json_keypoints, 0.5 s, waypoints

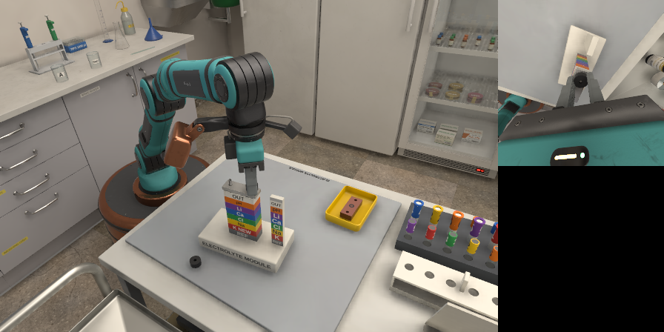R 972 14 195, -1 0 -100, 90 -43 0, 23. Camera 1478 -254 649, -72 38 -58, 50 86 -7
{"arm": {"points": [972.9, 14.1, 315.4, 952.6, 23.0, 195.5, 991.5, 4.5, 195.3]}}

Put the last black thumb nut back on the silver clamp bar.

{"arm": {"points": [973.6, 14.2, 315.2, 947.6, 26.8, 195.2, 999.7, 1.1, 195.3]}}
